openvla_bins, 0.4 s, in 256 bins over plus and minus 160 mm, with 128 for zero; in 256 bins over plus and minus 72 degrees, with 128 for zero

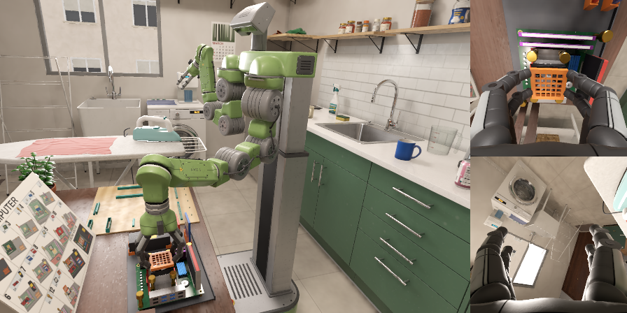R -278 -461 1686, -47 34 81, -56 59 -58, 126, tips 18 -74 147, 18 74 147, -18 74 147, -18 -74 147. L -204 276 772, -3 94 34, 93 -9 35, 53, tips 18 35 146, 18 -35 146, -18 -35 146, -18 34 146. Base. Camera 1381, 4 -94 -34

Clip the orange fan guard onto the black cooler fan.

128 128 128 128 128 128 255 128 128 128 128 128 128 128 128 128 128 128 128 128 130 129 128 128 129 78 128 128 128 128 128 128 128 128 128 128 128 128 128 128 128
